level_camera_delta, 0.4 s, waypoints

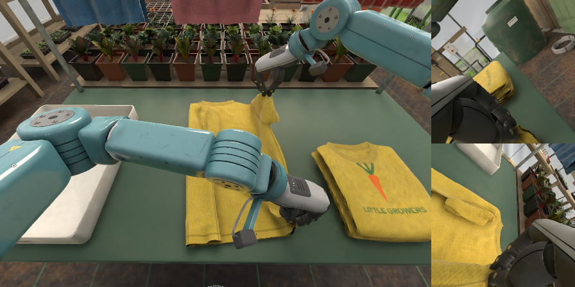R 147 314 463, 10 99 13, -90 4 43, 0, tips 16 38 125, 21 49 125, 7 49 125. L 163 377 120, 18 98 -5, -98 18 -4, 0, tips 16 -38 125, 21 -52 126, 5 -46 125. Base. Head 0 50. Camera 436, 0 77 64, 100 0 0

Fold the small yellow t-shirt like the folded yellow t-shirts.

R445490497505500496500t504534483i497478489m498491495 L474494498498502493501t503464482i497523488m501510494 B500500500 E500500
